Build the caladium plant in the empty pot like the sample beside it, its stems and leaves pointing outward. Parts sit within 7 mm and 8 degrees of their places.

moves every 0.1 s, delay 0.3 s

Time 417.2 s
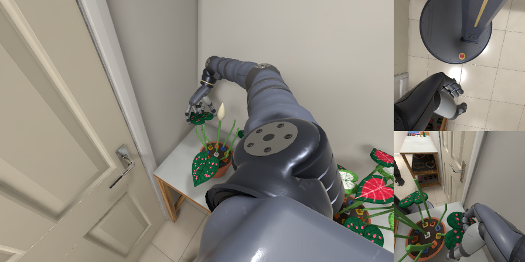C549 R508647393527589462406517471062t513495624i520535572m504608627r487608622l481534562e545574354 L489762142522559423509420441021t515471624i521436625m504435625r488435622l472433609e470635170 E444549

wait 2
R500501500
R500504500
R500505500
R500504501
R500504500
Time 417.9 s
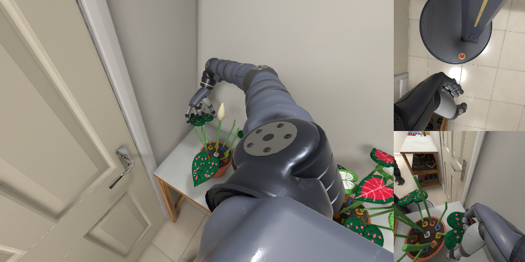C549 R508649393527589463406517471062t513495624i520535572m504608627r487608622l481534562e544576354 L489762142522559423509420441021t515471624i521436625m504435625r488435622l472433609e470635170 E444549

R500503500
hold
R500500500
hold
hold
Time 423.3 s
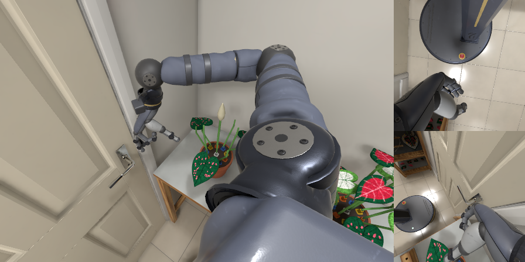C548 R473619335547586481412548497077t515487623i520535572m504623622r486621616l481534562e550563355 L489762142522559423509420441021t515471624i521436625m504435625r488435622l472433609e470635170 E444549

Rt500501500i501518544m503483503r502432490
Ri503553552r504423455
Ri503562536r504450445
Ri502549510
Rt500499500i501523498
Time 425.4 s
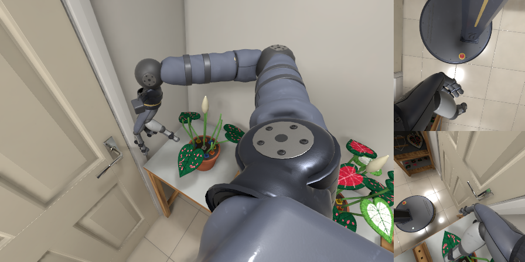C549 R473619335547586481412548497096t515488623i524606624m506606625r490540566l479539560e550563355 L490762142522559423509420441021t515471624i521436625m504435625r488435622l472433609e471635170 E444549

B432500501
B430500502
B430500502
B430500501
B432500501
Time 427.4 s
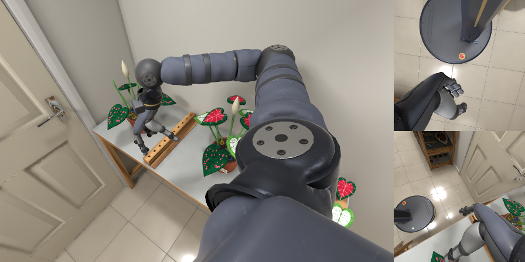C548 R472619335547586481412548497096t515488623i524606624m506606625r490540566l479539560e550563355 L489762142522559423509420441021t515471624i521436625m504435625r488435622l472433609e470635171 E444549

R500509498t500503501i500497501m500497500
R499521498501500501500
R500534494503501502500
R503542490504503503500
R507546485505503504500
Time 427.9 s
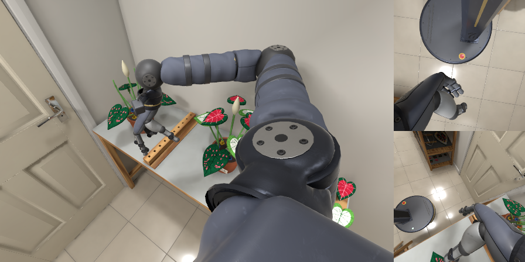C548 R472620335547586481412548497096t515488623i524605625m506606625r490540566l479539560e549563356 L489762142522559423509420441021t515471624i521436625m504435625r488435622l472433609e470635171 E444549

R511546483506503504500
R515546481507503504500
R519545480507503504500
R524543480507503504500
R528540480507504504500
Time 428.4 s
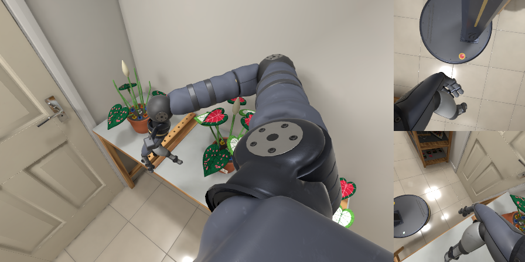C549 R474640330543589485410544503096t515491624i524603625m506603625r490540566l479539560e552569354 L489762142522559423509420441021t515471624i521436625m504435625r488435622l472433609e470635170 E444549

R531537480507504505500
R534534480508503504500
R537531481508503504500
R539529481507503504500
R543525483508503504500e512506492
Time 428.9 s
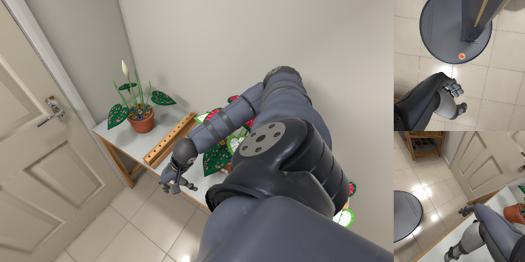C549 R488666319535594495408535516096t515491624i524603625m506603625r490540566l479539560e558575350 L489762142522559423509420441021t515471624i521436625m504435625r488435622l472433609e470635170 E444549

R545521484508503503500
R547516485508503503500
R549513486508503503500
R550508487507503503500
R551504489507503503500
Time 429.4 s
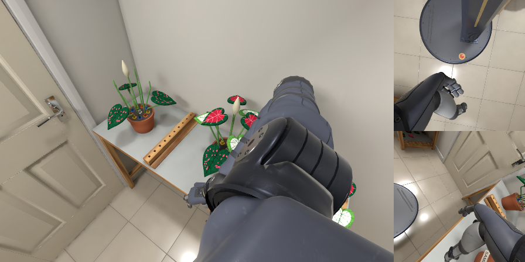C549 R510681309529596507407526525096t515491624i524603625m506603625r490540566l479539560e565579346 L489762142522559423509420441021t515471624i521436625m504435625r488435622l472433609e470635170 E444549

R551499491508503503500
R551495492507503503500
R551490494507503502500
R550487497507503501500
R548483499507503501500
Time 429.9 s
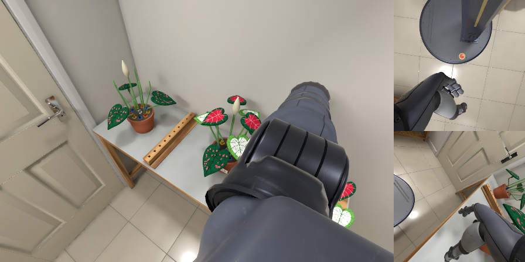C549 R538684303524595518407517534096t515491624i524603625m506603625r490540566l479539560e573579341 L489762142522559423509420441021t515471624i521436625m504435625r488435622l472433609e470635170 E444549

R547481500506503502500
R542481502506502501500
R536484504505502501500
R525497503
R513510502e499510497
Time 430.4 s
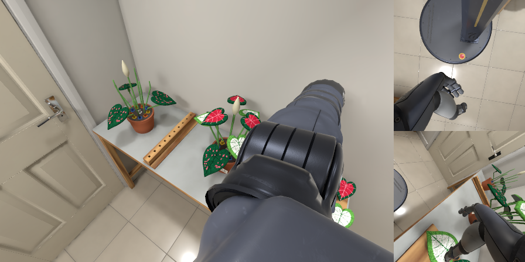C549 R562677302522594528409509540096t515491624i524603625m506603625r490540566l479539560e579575338 L489762142522559423509420441021t515471624i521436625m504435625r488435622l472433609e470635170 E444549

R504516501
R500515501
R500509500
hold
hold
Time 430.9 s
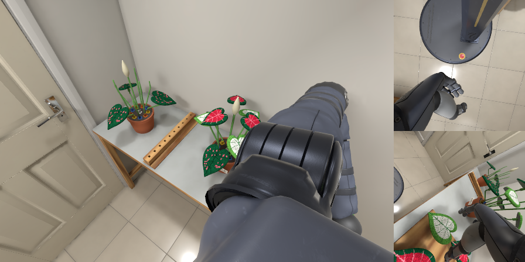C549 R577676303521592532410505543096t515491624i524603625m506603625r490540566l479539560e580577337 L489762142522559423509420441021t515471624i521436625m504435625r488435622l472433609e470635170 E444549

hold
R499505501501500500500
R498511502501501500500
R497515502
R497516503500501500500
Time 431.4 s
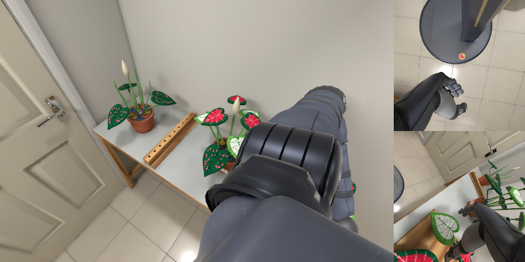C549 R577679304521592532410506543096t515491624i524603625m506603625r490540566l479539560e580579336 L489762142522559423509420441021t515471624i521436625m504435625r488435622l472433609e470635170 E444549

R498514503
R499512502
R500510502
R501509502
R501508501
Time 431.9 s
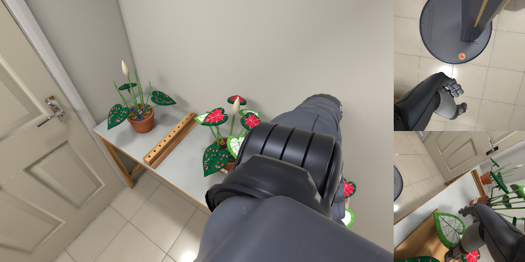C549 R575686305521592533410505544096t515491624i524603625m506603625r490540566l479539560e579583334 L489762142522559423509420441021t515471624i521436625m504435625r488435622l472433609e470635170 E444549

R501506501
hold
R500501500
hold
hold
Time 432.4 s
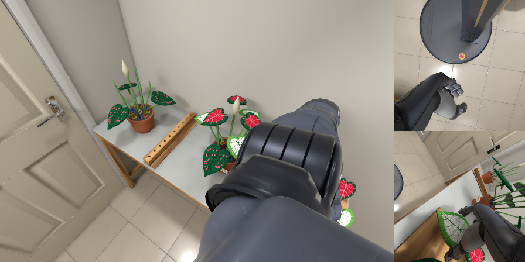C549 R576691306521592533410505544096t515491624i524603625m506603625r490540566l479539560e579586333 L489762142522559423509420441021t515471624i521436625m504435625r488435622l472433609e470635170 E444549

Rt500505500i500497500m500495500
Rt500506500i500496500
Rt500506500i500496500m500495500
Rt500505500i500496500m500495500
Rt499506500i500495500m500495500
Rt499506500m500495500
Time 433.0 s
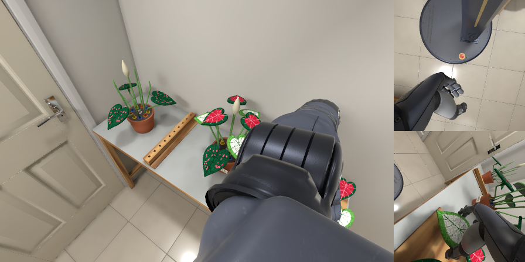C549 R576691306521592533410505544088t515496624i524599626m506599625r490540566l479539560e579586333 L489762142522559423509420441021t515471624i521436625m504435625r488435622l472433609e470635170 E444549

Rt500501500i500496500m500500501
Rt501505500i500499500m500498500r500500499l500500499
Rt501509501i499498501m500496500r500500497l500500497
Rm500495500
Rt500509501i499495501m500494500r500500497l501500497
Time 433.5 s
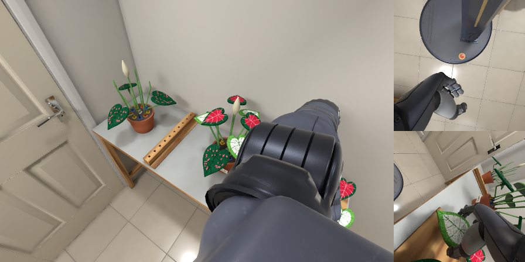C549 R576691306521592533410505544081t515500624i524595625m506596625r490540566l479539560e579586333 L489762142522559423509420441021t515471624i521436625m504435625r488435622l472433609e470635170 E444549

Ri500495500r500500497l501501497
Rr500500497
Rr500500497l500500498
Rr500500497l500500498
R500499500
R500494500
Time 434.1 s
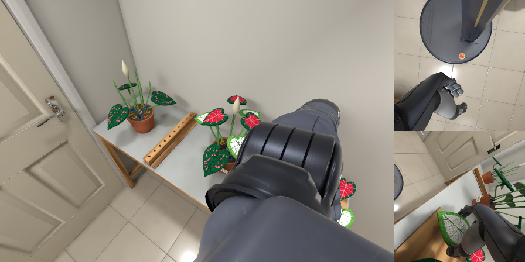C549 R576691306521592533410505544079t515501624i524595625m506595625r490540561l479540555e579586333 L489762142522559423509420441021t515471624i521436625m504435625r488435622l472433609e470635170 E444549

R500489500r499501499l500501499
R500486500
R500484500
R500479500m500495500r500502499
R498475499
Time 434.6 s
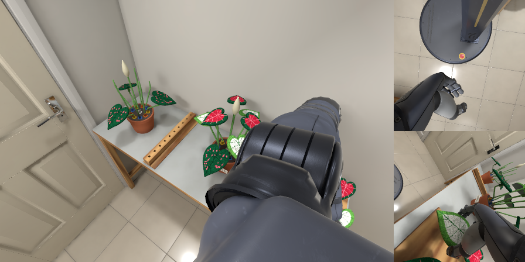C549 R576689306521592533410505544079t515501624i524594625m506595625r490540559l479540553e579585334 L489762142522559423509420441021t515471624i521436625m504435625r488435622l472433609e470635170 E444549

R492477496
R484484491
R471502488499497500500
R459520488497495501500
R451527491495494501500e489522499
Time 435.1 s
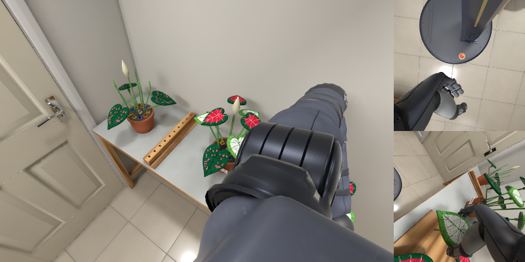C549 R574677305521592533410505544079t515501624i524594625m506595625r490542557l478541552e580577337 L489762142522559423509420441021t515471624i521436625m504435625r488435622l472433609e470635170 E444549

R449525496495493501500
R447520501495493501500
R447515506495493501500
R446509511495493501500
R446503515495494500500
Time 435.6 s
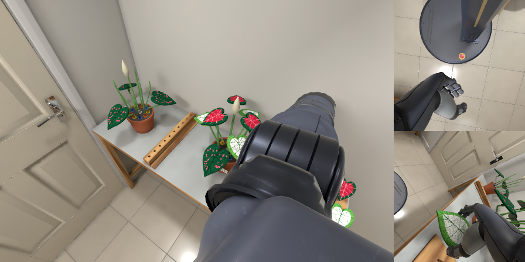C549 R552686300518594529407507536079t515501624i524594625m506595625r490543557l478541552e576584337 L489762142522559423509420441021t515471624i521436625m504435625r488435622l472433609e470635170 E444549

R447497519496495500500
R448493522497496501500e486493512
R450488525497497500500e486491513
R453483526498498500500e488489511
R455479527
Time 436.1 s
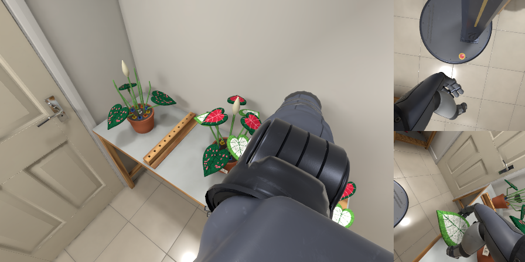C549 R523690306515596523403509524079t515501624i524594625m506595625r490543557l478541552e569585341 L489762142522559423509420441021t515471624i521436625m504435625r488435622l472433609e470635170 E444549

R457476528
R459473528
R461470529499500500500
R463468528
R465466528
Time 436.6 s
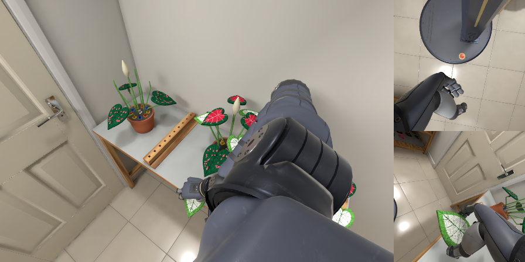C549 R499682319514597520403509520079t515501624i524594625m506595625r490543557l478541552e563580346 L489762142522559423509420441021t515471624i521436625m504435625r488435622l472433609e471635171 E444549

R466464528
R467463528
R469461528499500500500
R471460527e489487507
R472459526499500499500
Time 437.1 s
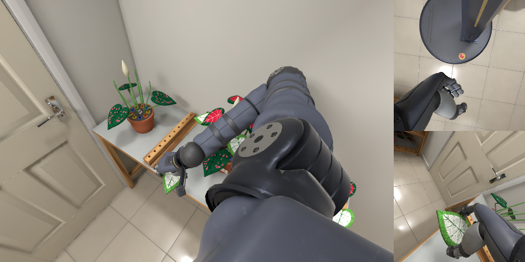C549 R479664334514597520402510520079t515501624i524594625m506595625r490543557l478541552e559573350 L489762142522559423509420441021t515471624i521436625m504435625r488435622l472433609e471635171 E444549

R472458525
R474456525
R475455524499501500500
R477456522
R480460519499500499500
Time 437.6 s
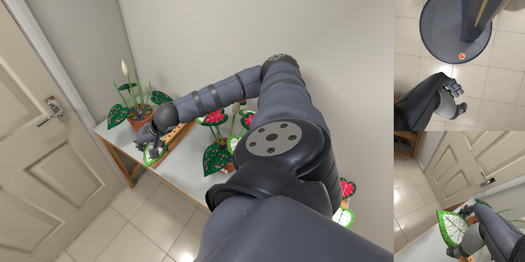C549 R461640350514597518403511520079t515501624i524594625m506595625r490543557l478541552e553567354 L489762142522559423509420441021t515471624i521436625m504435625r488435622l472433609e470635170 E444549

R484470515
R489482510
R495492504
hold
hold
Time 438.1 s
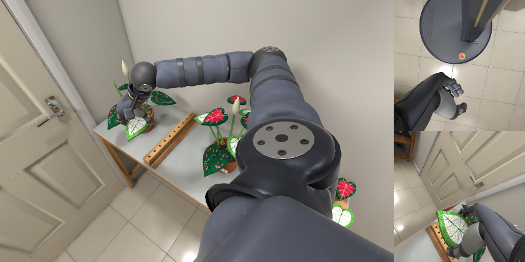C549 R449618361515597517403512520079t515501624i524594625m506595625r490543557l478541552e545564356 L489762142522559423509420441021t515471624i521436625m504435625r488435622l472433609e470635170 E444549

R500500500
B501500500
B507500500
Rt499509501 B518500500
B531500500
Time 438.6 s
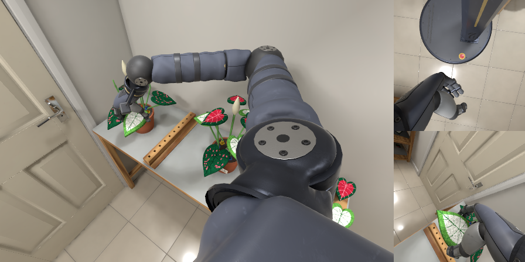C549 R448616362515597517403512520079t515501624i524594625m506595625r490543557l478541552e544564356 L489762142522559423509420441021t515471624i521436625m504435625r488435622l472433609e470635170 E444549

B542500500
B552500499
B559500499
B562500499
B563500499
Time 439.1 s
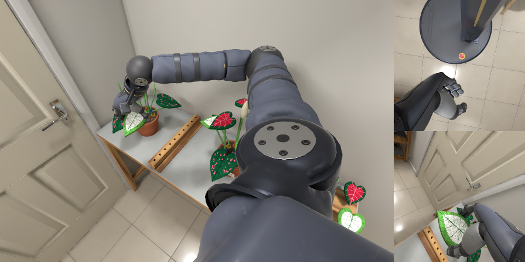C548 R447616363515597517403511520079t514501625i524594625m506595625r490543557l478541552e543564357 L489762143522560423509420441021t515471624i521436625m504435625r488435622l472433609e469635171 E444549

B561500499
B556500499
B548500499
B539500500
B528500500
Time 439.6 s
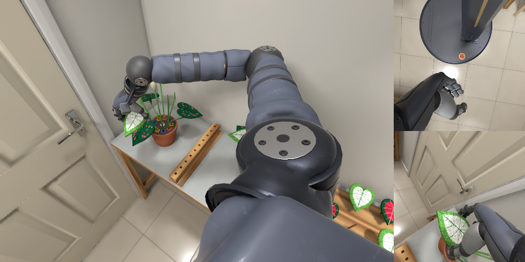C549 R448616362515597517403512520079t514501625i524594625m506595625r490543557l478541552e544564356 L490762142522559423509420441021t515471624i521436625m504435625r488435622l472433609e470635170 E444549

B515500500
hold
Rt501509500
hold
hold
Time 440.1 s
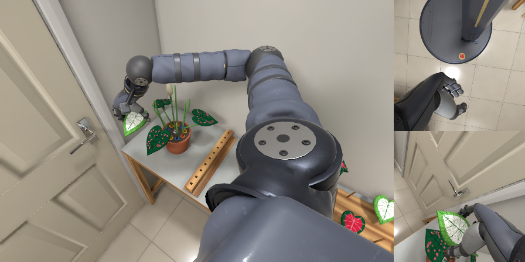C549 R448617362516597516403512520079t514501625i524594625m506595625r490543557l478541552e545564356 L490762141522559422509420441021t515471624i521436625m504435625r488435622l472433609e471635169 E444549

hold
hold
hold
hold
R500500503501506500500
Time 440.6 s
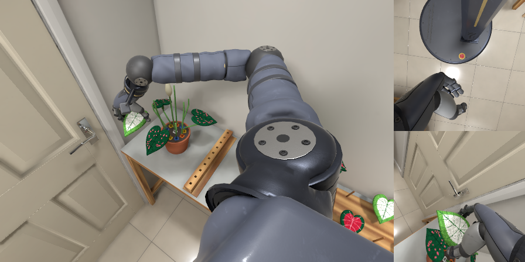C548 R448616363515597517403512520079t515501624i524594625m506595625r490543557l478541552e544564357 L489762142522559423509420441021t515471624i521436625m504435625r488435622l472433609e470635170 E444549

R497501509502512500500
R494502521502519500500
R494501531503525500500
R496499538504528499500
R498497541504529499500
